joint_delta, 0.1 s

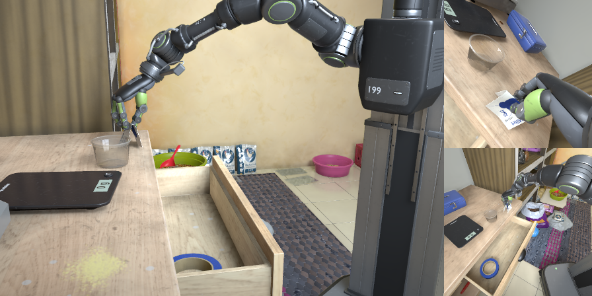R joints 121 4 -57 85 -88 44 108, 522 -469 216, 1 0 -100, 92 -40 1, 5, tips 17 42 111, 25 62 112, 6 65 113, -11 61 112, -28 62 99. Torso joints 673. Camera 1149 438 473, -70 -66 -28, -69 73 0

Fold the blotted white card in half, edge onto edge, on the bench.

R495467516532522468514495t501508497i499494499m500498500r500499500l501499500
